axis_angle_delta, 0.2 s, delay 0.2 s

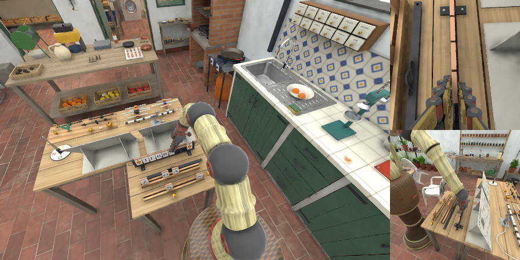R 702 8 108, 4 42 -91, 99 -11 0, 10. Base. Camera 50 155 1101, 57 -30 -77, -46 -89 0

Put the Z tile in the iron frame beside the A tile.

position: 0.0 0.0 0.0; rotation: -0.80 0.44 0.42 0.2; gripper: 2.6
base: 0.0 0.0 0.0
